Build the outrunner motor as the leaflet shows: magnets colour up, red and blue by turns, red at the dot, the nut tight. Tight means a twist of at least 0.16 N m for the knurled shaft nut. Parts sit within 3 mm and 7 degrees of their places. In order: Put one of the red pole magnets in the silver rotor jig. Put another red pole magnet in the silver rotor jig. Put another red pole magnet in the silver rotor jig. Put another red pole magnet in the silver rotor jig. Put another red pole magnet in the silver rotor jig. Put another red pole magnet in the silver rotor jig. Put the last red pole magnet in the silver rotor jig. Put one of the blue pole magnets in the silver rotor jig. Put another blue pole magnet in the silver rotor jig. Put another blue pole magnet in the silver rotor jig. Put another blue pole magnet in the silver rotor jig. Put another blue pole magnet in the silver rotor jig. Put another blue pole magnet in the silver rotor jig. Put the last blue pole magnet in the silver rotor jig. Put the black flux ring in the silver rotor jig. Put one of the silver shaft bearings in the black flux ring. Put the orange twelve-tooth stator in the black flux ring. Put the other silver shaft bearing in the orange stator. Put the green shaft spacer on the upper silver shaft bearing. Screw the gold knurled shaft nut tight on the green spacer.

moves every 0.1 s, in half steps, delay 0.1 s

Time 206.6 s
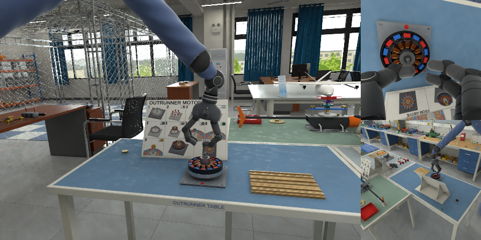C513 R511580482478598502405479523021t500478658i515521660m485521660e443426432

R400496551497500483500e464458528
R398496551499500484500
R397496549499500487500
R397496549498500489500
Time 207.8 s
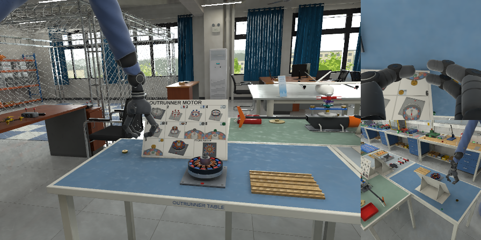C513 R447580515501600500403501523021t500478658i515521660m485521660e423405447

R407496558
R409496562
R415496569e493522554
R423498575e488526563
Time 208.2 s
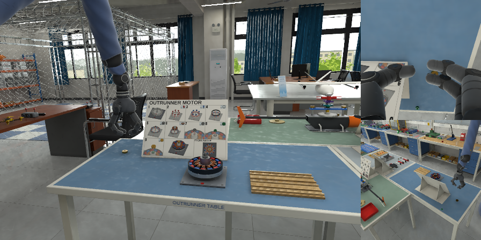C513 R428580529500600500403500523021t500478658i515521660m485521660e421407454

R436498587e490532567
R454498596e492538568
R477496602e489540569
R501496603e487544568
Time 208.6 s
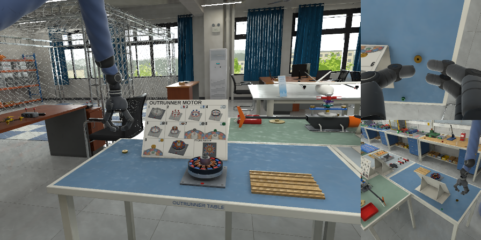C513 R416580548500600500403500523021t500478658i515521660m485521660e417411468

R523498604
R541502600
R552516591
R558538583
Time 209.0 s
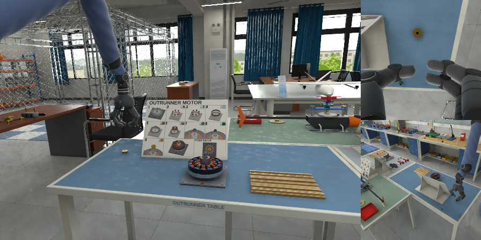C513 R422581571500600499403500523021t500478658i515521660m485521660e414420482

R560552574
R558554563e521598553
R554552555e524598542
R554552547e508590546
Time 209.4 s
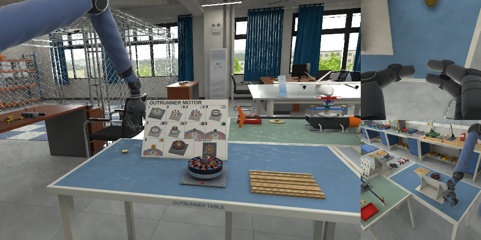C513 R434592587499600499403499523021t500478658i515521660m485521660e415436494

R551552545e495584551
R547550544e494586548
R536538532e500574534
R525524516e499550522
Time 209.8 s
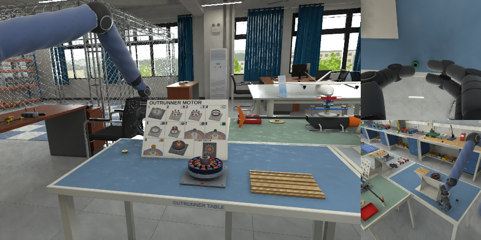C513 R445604597499600499403499523021t500478658i515521660m485521660e415452504

R511508505e499532514
hold
R498496496501500498500
R500496497
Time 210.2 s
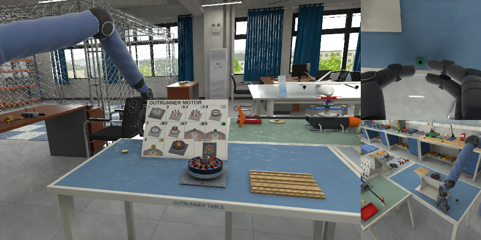C513 R447607599500600500403500523021t500478658i515521660m485521660e416457505

hold
R500500497
R499504494
R500506493
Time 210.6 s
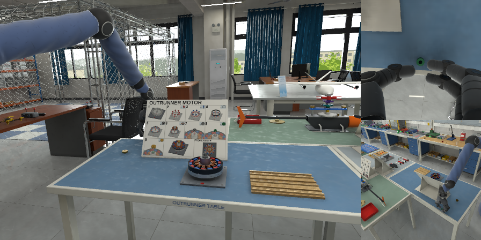C513 R447607599500600500403500523021t500478658i515521660m485521660e415457506

R499506494
R500506497
R500506497
R498506496
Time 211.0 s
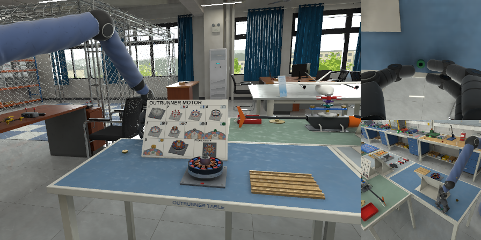C513 R447610599500600500403500523021t500478658i515521660m485521660e416459506

R498506496
R500506497
R500506497
R498504499
